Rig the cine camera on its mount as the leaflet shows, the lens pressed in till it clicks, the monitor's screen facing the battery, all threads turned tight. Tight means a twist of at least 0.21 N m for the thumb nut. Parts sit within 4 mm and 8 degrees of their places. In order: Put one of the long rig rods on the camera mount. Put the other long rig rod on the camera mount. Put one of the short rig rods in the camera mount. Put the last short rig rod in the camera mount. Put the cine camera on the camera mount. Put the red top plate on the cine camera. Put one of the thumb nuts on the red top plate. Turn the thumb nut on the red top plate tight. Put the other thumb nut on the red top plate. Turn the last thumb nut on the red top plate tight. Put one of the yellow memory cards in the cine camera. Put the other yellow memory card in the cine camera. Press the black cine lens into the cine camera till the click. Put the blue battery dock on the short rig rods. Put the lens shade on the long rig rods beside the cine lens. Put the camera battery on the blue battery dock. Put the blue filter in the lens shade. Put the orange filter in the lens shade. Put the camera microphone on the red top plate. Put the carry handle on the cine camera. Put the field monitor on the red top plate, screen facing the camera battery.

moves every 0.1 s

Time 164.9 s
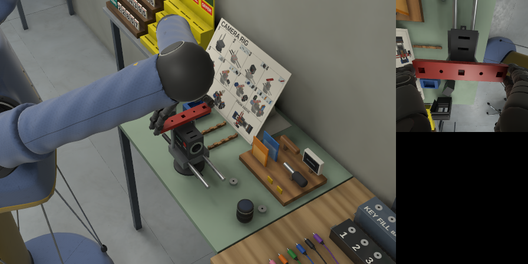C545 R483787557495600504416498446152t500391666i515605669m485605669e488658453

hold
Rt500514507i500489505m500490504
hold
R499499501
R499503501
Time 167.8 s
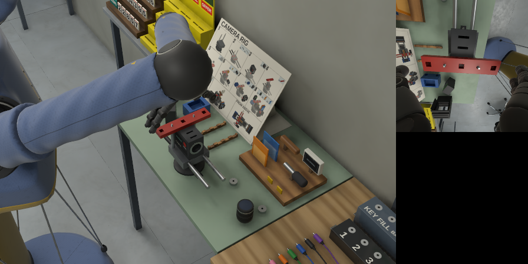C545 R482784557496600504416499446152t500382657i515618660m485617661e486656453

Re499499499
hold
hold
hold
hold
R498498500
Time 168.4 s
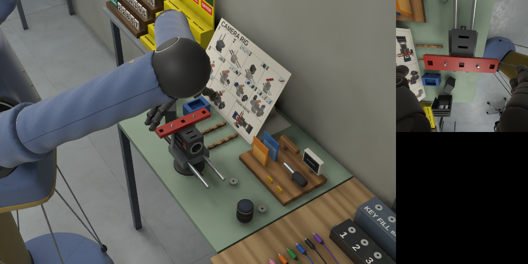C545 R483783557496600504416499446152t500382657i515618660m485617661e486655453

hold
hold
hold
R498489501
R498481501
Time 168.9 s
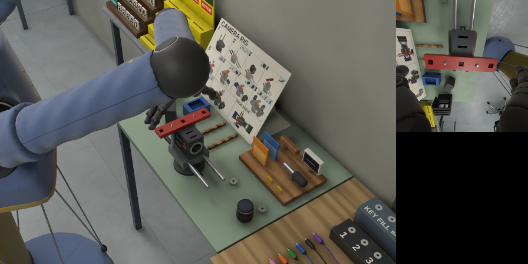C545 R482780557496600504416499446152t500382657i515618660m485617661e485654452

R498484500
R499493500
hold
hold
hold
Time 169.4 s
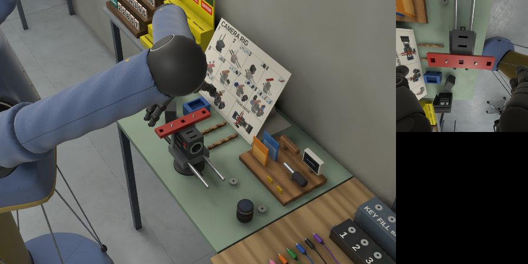C545 R483778557496600504416499446152t500382657i515618660m485617661e484652451

hold
Rt500501501i500499501m500500501
Rt500507507i500492506m500494506
Rt500517514i500482512m500483512
Rt500524517i500476515m500476515
Rt500520513i500479512m500479512
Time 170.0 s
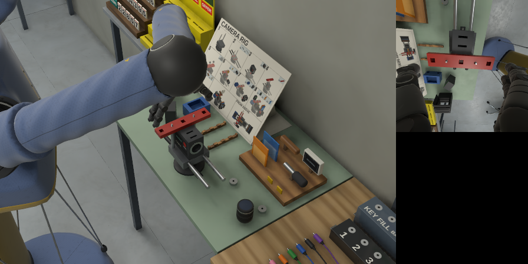C545 R482778557496600504416499446152t500401672i515599673m485599673e484652451

hold
Ri500494503
Rt500501501
hold
R501496500500496499500t500508500i500491500m500491500
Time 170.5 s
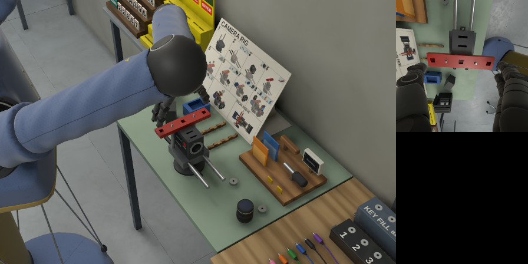C545 R482778557496600504416499446152t500408677i515590678m485590678e484652451

R505491497500488499500t500512500i500487500m500488500
R512490491500478499500t500511500i500488500m500489500
R522494483500469498500t500509500i500489500m500489500e492492488
R532502477500463498500t500507500i500488500m500489500e493495486
R538510473499462498500t500506500i500489500m500489500e497500485
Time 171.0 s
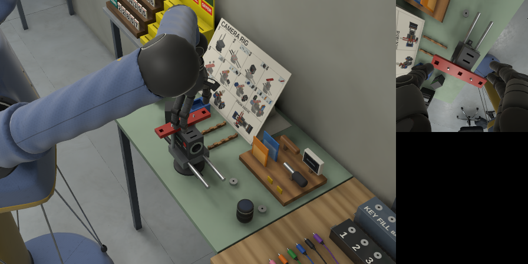C545 R494776549497600503452501413122t500425677i515569678m485570678e481649446

R541518471499463498500t500506500i500489500m500489500e501506485
R540523472500466498500t500507500i500488500m500489500e504509487
R537529473500468498500t500508500i500488500m500489500
R534534475499469498500t500508500i500488500m500489500
R530539478499470498500t500509500i500488500m500489500e517533490
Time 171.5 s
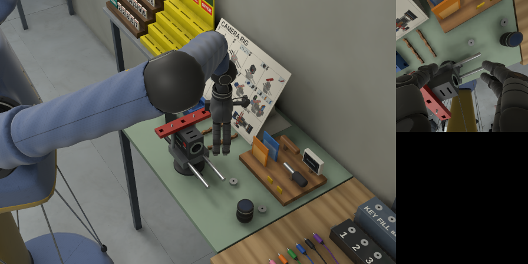C545 R514791534497600501509501400094t500436677i515552678m485554678e483654441

R527543482500471498500t500509500i500488500m500488500e520540489
R522548485500472498500t500509500i500488500m500488500e522548488
R516550489499473498500t500509500i500488500m500488500e521545493
R509548493499479498500t500509500i500488500m500488500e521550493
R504539497500489498500t500511500i500488500m500488500e516541495
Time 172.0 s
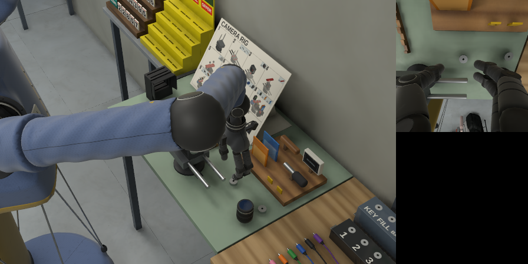C545 R523816527499600500551501414062t500450677i515534678m485536679e493676437

R501526499500496499500t500512500i500495500m500489500e510528498
R500510501t500512500i500495500m500494500
Rt500513500m500496500
R498498501t500502499i500498499
Rt500505498i500495499m500495499
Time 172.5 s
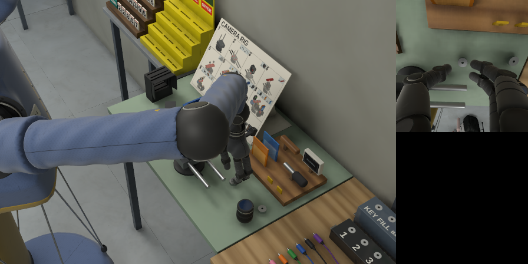C545 R523821527499600500552500415040t500465677i515527678m485527678e496682436

Rt500506500i500499500m500499500
Rt500507499i500497500m500497499
Rt500510498i500494499m500494498
Rt500501500i500501500m500501500
Rt500499501m500503501
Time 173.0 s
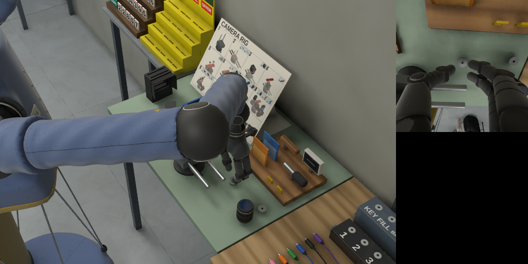C545 R524821527499600500552500415028t500473676i515524677m485524677e496682436

hold
hold
R499507502
R500516503m500501500
R500521503
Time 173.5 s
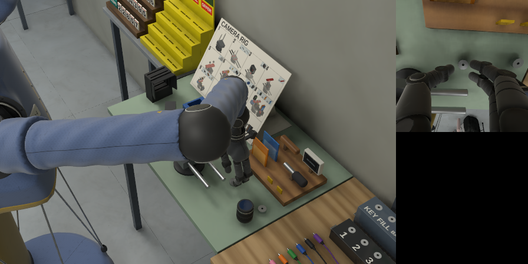C545 R524826528499600500552500415032t500472677i515526678m485527678e497685437

R500519502500500499500
R499515501
R499510501
hold
R499501501
hold
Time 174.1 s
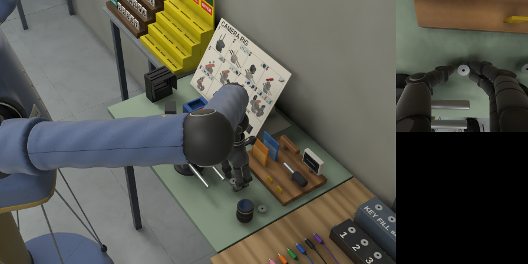C545 R524832528500600500552500415032t500472676i515526678m485527678e499689438

hold
Rt500505500i500496500m500495500
hold
Ri500496500m500495500
Rt500505500i500496500m500495500
Rt500505500i500496500m500495500
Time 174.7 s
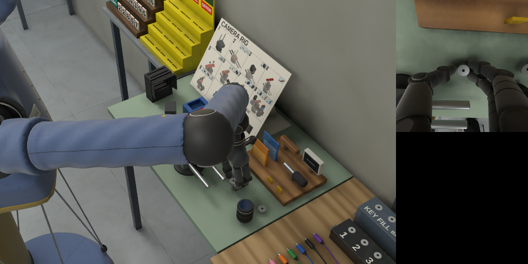C545 R524832528500600500552500415024t500476677i515522678m485522678e499689438

Rt500505500i500496500m500495500
Rt500502500i500496500m500499500
Rt500500499i500496501
Rt500505498i500498499m500496498
Rt500513496i500493497m500491497
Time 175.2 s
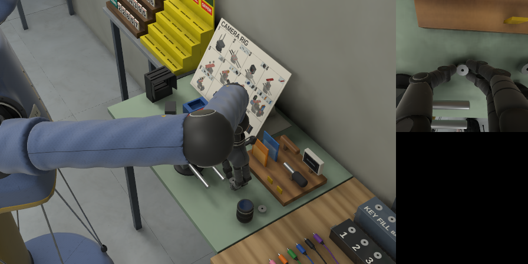C545 R524832528500600500552500415019t500477676i515518678m485520678e499689438

Rt500520493i500489495m500486495
Rt500520492i500487495m500486495
Rm500486495
Ri500486495
Rt500517493
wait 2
R499498500
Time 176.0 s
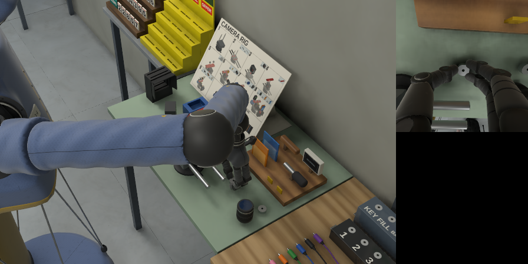C545 R524832528500600500552500415014t500481676i515517677m485518677e499689438

R499494500
R498483500
R497470501500499500500e494483498
R496456503500495500500e490472497
R494446506500491500500e487467498
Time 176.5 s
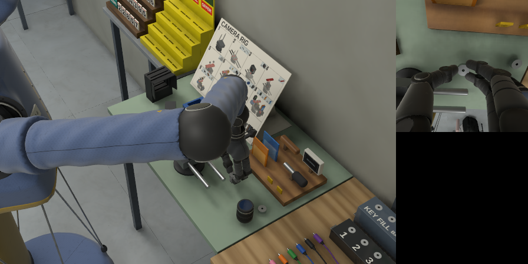C545 R523821528500600500555500416014t500481676i515517678m485518677e496682437

R490444510500487500500e486465500
R486445513499485500500
R482446518499483500500
R478450523499482501500
R474454527500480501500
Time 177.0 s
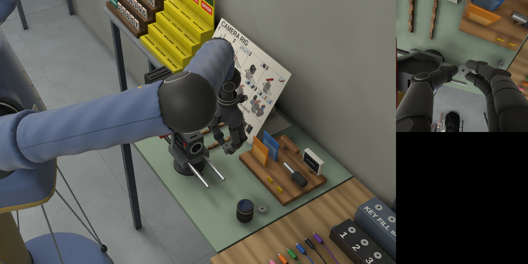C545 R516793536500600500575500434014t500481676i515517678m485518677e488663439

R470460530500479501500
R467466533500478500500e490475525
R465472537499476500500e491476529
R462480539499472501500e493481533
R462489539500469501500e495487533
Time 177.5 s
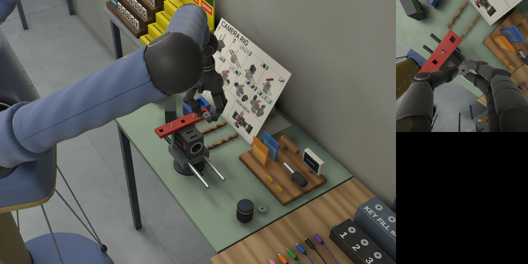C545 R499777553500600500596500472014t500481676i515517678m485518677e483650453

R470500530500472501500e499494526
R481508519500478501500e503501518
R491508508501487501500
R497503503
Ri500485494
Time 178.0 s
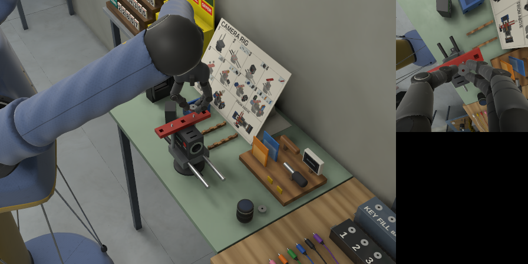C545 R491779562499600500600501505014t500481676i515517678m485518677e482648462

hold
hold
hold
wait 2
R499499501
hold
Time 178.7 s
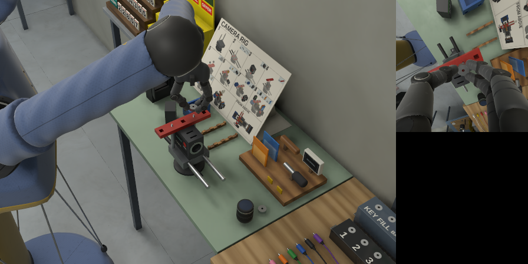C545 R491779562499600501600501504014t500481676i515517677m485518677e482648461

hold
R499506502500499498500
R499512502500497498500
R499513502500497498500
R500510501
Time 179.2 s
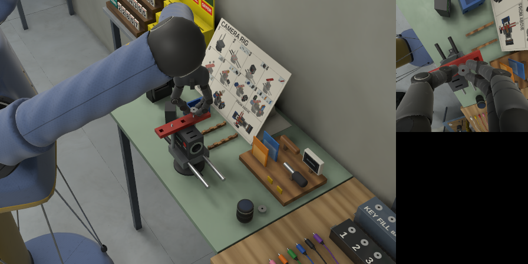C545 R491783563501600501600499507014t500481676i515517677m485518677e484650463

R499508500
R498506500
R498504500
hold
R499504500500499500500
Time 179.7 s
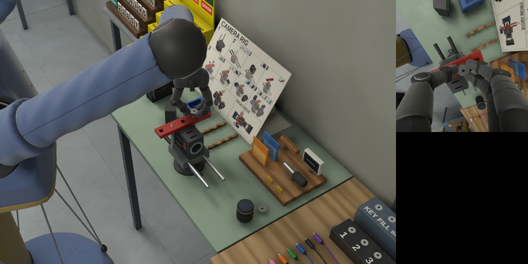C545 R491785563502600501600498507014t500481675i515517677m485518677e484651464

hold
R498503500500500500500
hold
hold
R499503501500520500500
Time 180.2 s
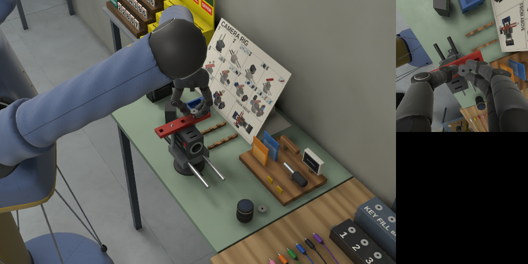C545 R491785563502600501600498506014t500481675i515517677m485518677e484651463

R499503502500539500500e507511500
R499503502500550500500
R498503502501551500500
R499503502501553500500e509515500
R500500502500552500500
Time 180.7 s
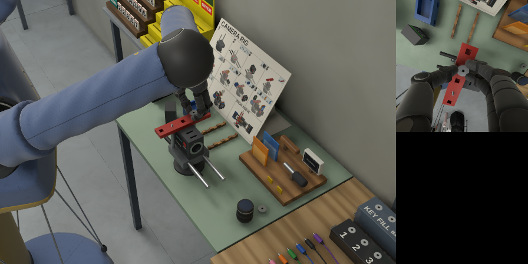C545 R491786563502600500567498426014t500480676i515516677m485517677e488657463

R500499503500552499500
R500499503500552499500
R501499503501553499500e507513499
R501499503501553500500
R501499502501553500500
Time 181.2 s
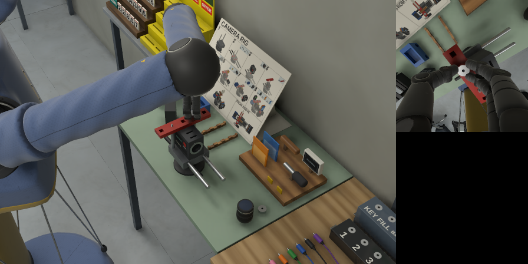C545 R492786563501600498482498402014t500481676i515517677m485518677e491663464

R501499502501553500500e507514497
R501499502500553499500
R501499502500552499500
R501499502501552499500t500515494i500485494e507516494
R500499501501553499500
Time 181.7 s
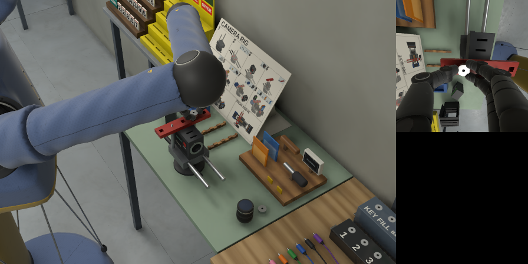C545 R492786563499600497410498457014t500481676i515517677m485518677e495669462

R500499501501552499500e505513493
R500499501501552500500
R500499501501552500500
R500499501501551500500e504511493
R499499501500549499500e498496497
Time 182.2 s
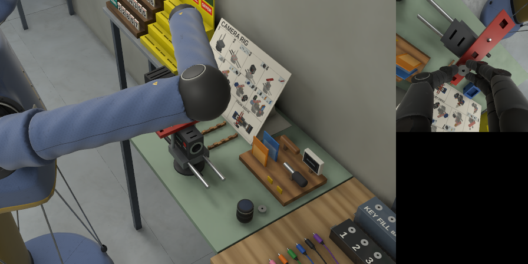C545 R492786562497600499410498544014t500481676i515517677m485518677e497676458

R499499501500547499500e496491497
R499499502500547499500
R499499501501549500500e503509493
R499499501501549500500
R499499501501548499500
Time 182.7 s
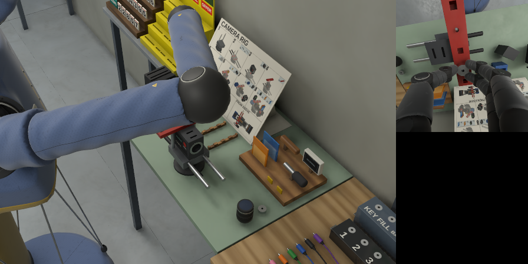C545 R492786562498600501474498597014t500480676i515516677m485517677e497676456

R499499502500547499500e502505497
R499499502500547500500e496490500
R499499502500546500500e497492499
R498499502501547500500t500518493i500487494m500489496
R498499502501548499500e503509497
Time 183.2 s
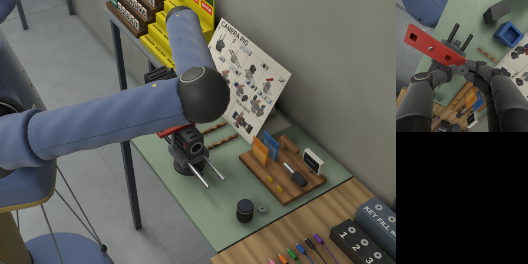C545 R491786562500600502554498584014t500480676i515515676m485517677e497675456

R498499502501547500500
R498499502500532500500
R499499502500514500500
hold
hold
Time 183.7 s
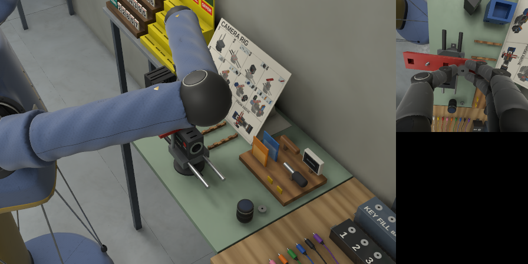C545 R491786562500600502581499559014t500480676i515515676m485517677e498678456

R499499501500502500500t500514494i500490496m500491497e498494499
R499498501500503500500t500506498i500496499m500496499e496489500
R499498501500501499500t500499500i500501500m500501500e497492500
R499497501500497500500t500498500i500502500m500502500
R499497501500492500500t500497500i500503500m500503500
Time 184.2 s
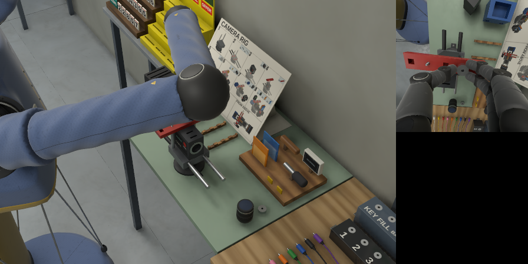C545 R491785562500600502580499559019t500477677i515518677m485519678e496674457

R499496501500486500500t500496500i500504500m500504500
R499495500499473500500t500495500i500506501m500507500
R499495500498460500500i500506501m500507500e495488505
R500496500497453500500t500498500i500505501m500504500e495487506
R500497501498451500500e495488505
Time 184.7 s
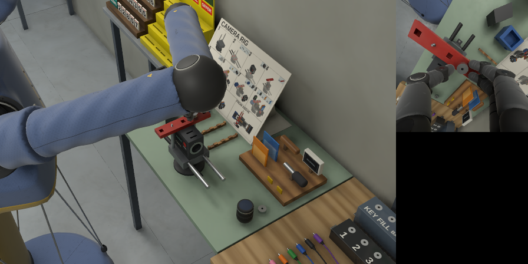C545 R492784562500600500531500595031t500472677i515525678m485526678e494670458

R500499501499450500500
R500499501500450500500i500501500
R500499500500450500500i500501500e496492500
R501499501500449500500
R500498502500450500500e495490502
